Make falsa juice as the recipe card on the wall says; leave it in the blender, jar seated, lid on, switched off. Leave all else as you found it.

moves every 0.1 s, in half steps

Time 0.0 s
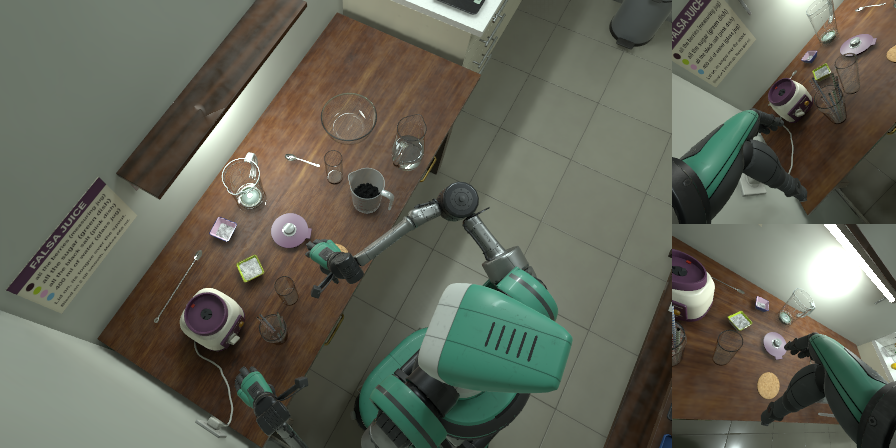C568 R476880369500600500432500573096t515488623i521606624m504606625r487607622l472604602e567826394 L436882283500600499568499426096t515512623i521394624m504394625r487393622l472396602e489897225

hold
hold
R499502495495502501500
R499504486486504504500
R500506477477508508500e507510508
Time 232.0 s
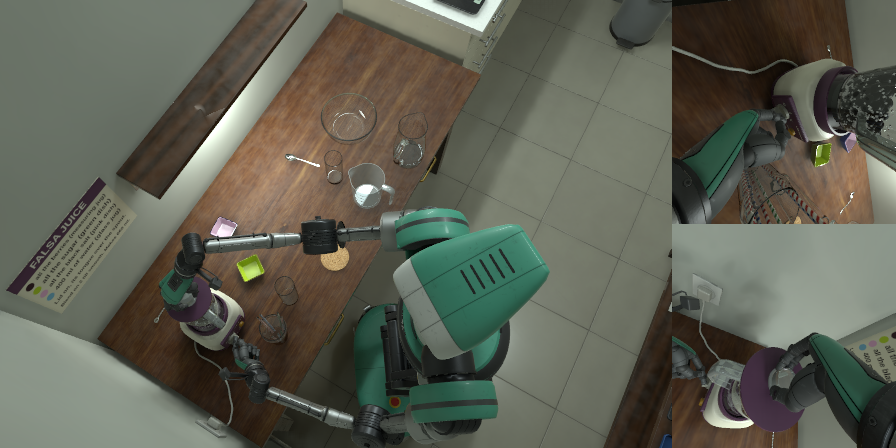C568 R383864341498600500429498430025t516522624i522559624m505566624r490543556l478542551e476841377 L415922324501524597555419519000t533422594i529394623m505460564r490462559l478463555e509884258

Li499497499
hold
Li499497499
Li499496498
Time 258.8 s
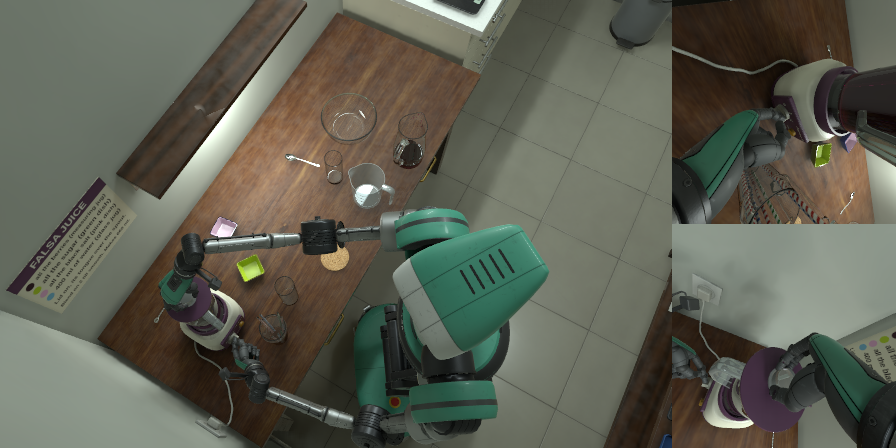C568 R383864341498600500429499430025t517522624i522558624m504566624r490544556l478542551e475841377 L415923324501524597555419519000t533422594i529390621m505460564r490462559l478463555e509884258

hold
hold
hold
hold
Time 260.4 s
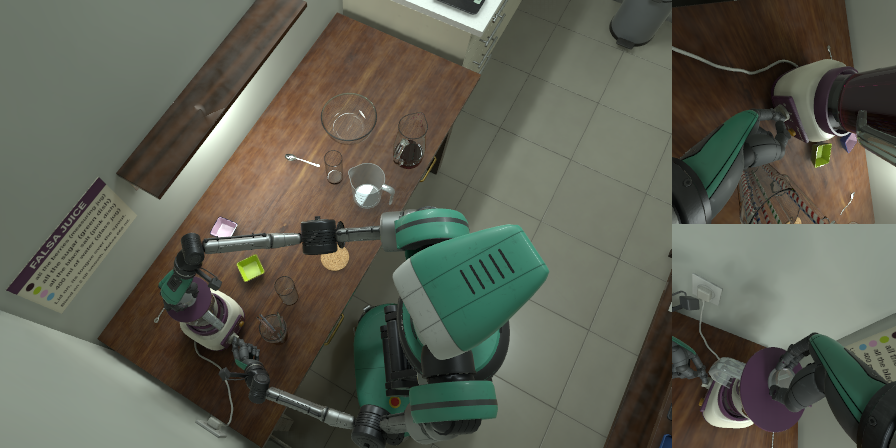C568 R383864341498600500429499430025t517522624i522558624m504566624r490544556l478542551e475841377 L415923324501524597555419519000t533422594i529390622m505460564r490462559l478463555e509884258

Li498500500
hold
hold
hold
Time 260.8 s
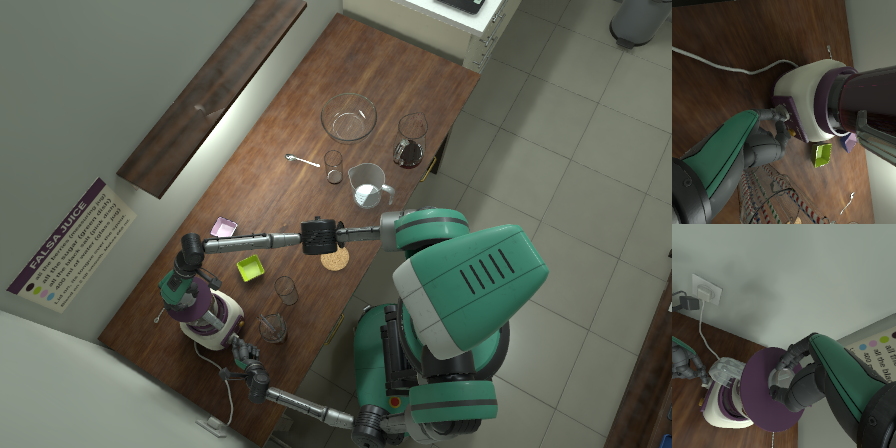C568 R383864341498600500429499430025t517522624i522558624m504566624r490544556l478542551e475841377 L415923324501524597555419519000t533422594i529390622m505460564r490462559l478463555e509884258

Li499500499
hold
hold
Li498501501
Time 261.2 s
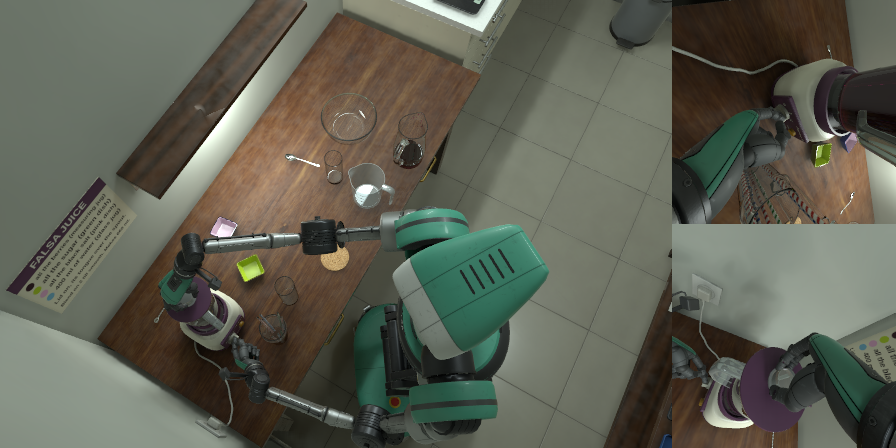C568 R383864341498600500429499430025t517522624i522558624m504566624r490544556l478542551e475841377 L415923324501524597555419519000t533422594i529390620m505460564r490462559l478463555e509884258

Li498500500
Li498500501
Li498501501
hold
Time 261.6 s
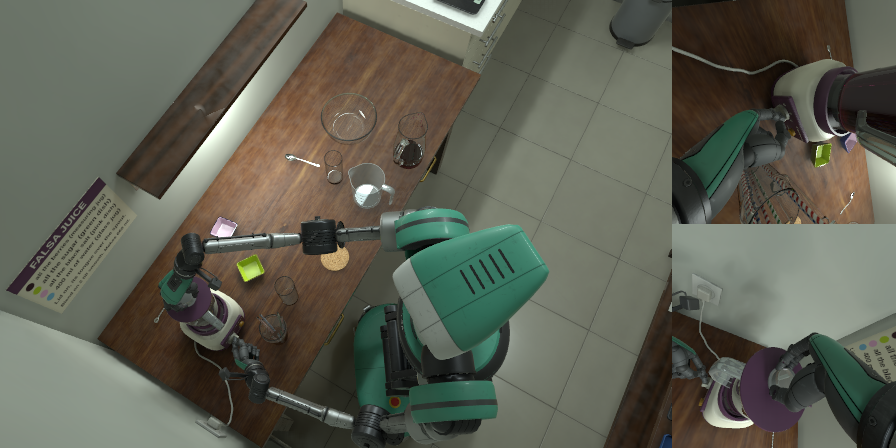C568 R383864341498600500429499430025t517522624i522558624m504566624r490544556l478542551e475841377 L415922324501524597555419519000t533422594i529390622m505460564r490462559l478463555e509884258

hold
hold
hold
Li499500500
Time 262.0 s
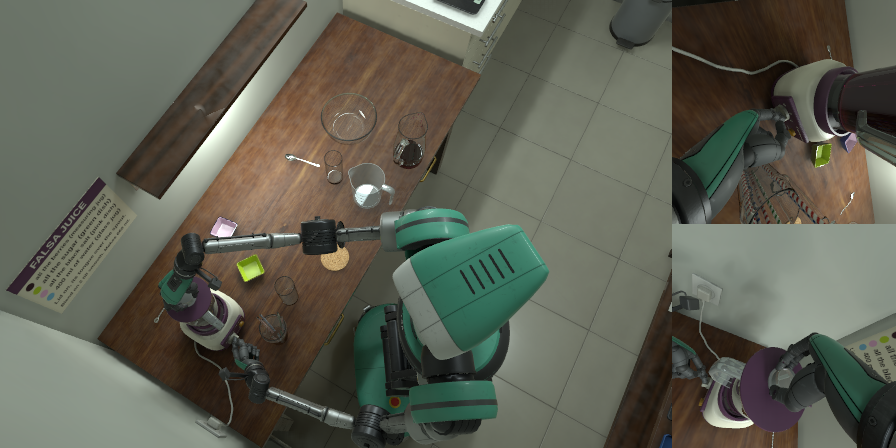C568 R383864341498600500429499430025t517522624i522558624m504566624r490544556l478542551e475841377 L415923324501524597555419519000t533422594i529390622m505460564r490462559l478463555e509884258

hold
hold
hold
hold
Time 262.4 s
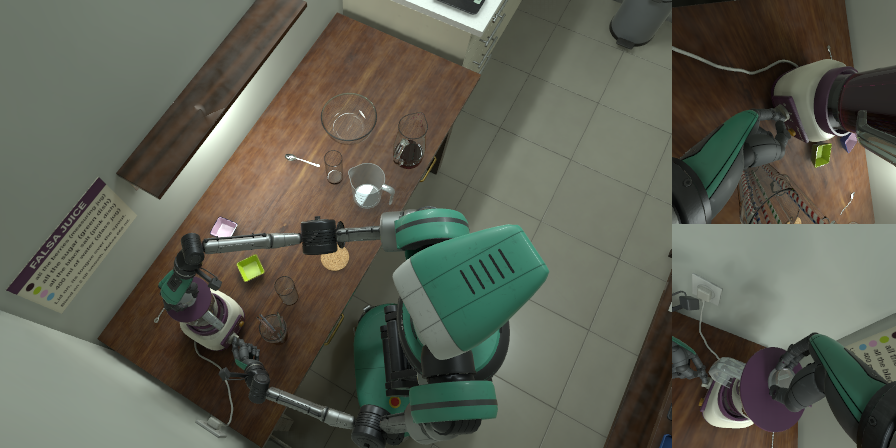C568 R383864341498600500429499430025t517522624i522558624m504566624r490544556l478542551e475841377 L415923324501524597555419519000t533422594i529390622m505460564r490462559l478463555e509884258

hold
hold
hold
hold
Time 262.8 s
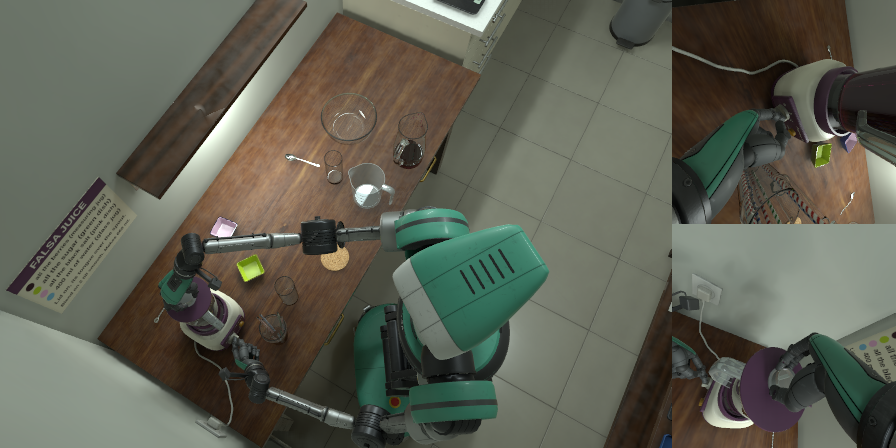C568 R383864341498600500429499430025t517522624i522558624m504566624r490544556l478542551e475841377 L415923324501524597555419519000t533422594i529390622m505460564r490462559l478463555e509884258

Li499500499
hold
hold
Li498500500
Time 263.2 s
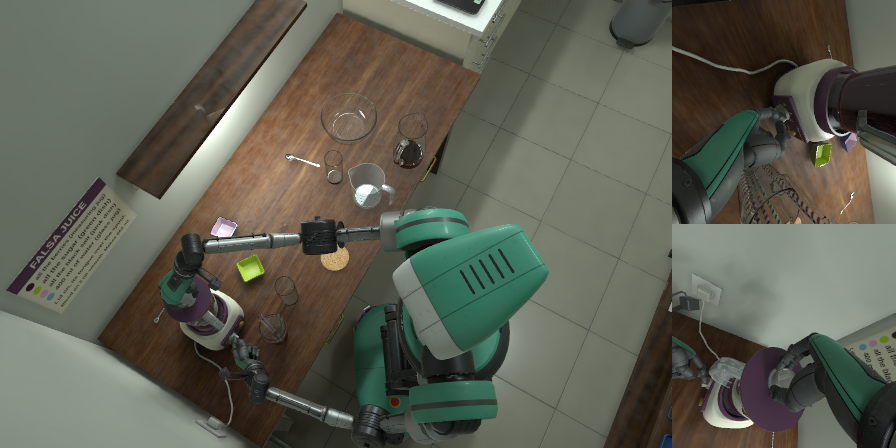C568 R383864341498600500429499430025t517522624i522559624m504566624r490544556l478542551e475841377 L415923324501524597555419519000t533422594i529390620m505460564r490462559l478463555e509884258

hold
hold
hold
hold
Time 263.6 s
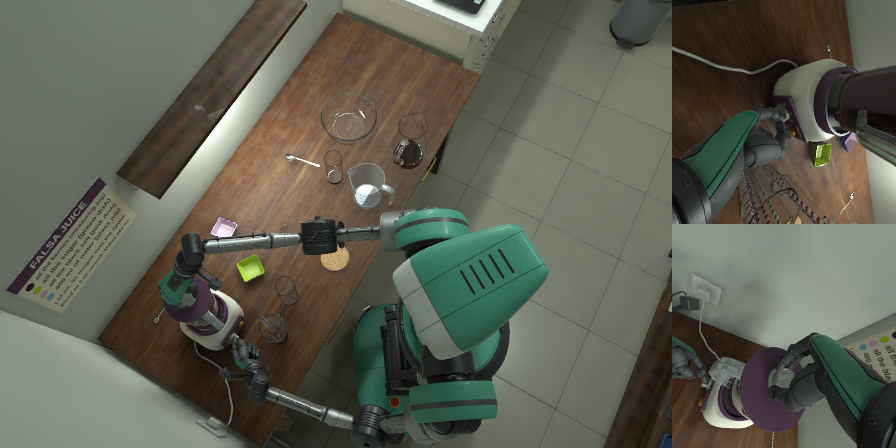C568 R383864341498600500429499430025t517522624i522559624m504566624r490544556l478542551e475841377 L415923324501524597555419519000t533422594i529390621m505460564r490462559l478463555e509884258

Li499500501
hold
Li498502501
Li498501501
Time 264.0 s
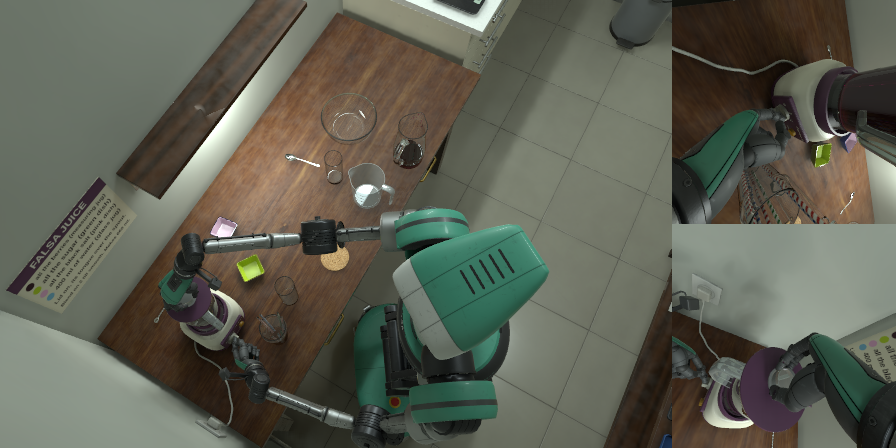C568 R383864341498600500429499430025t517522624i522558624m504566624r490544556l478542551e475841377 L415923324501524597555419519000t533422594i529390621m505460564r490462559l478463555e509884258

hold
hold
Li499501500
hold
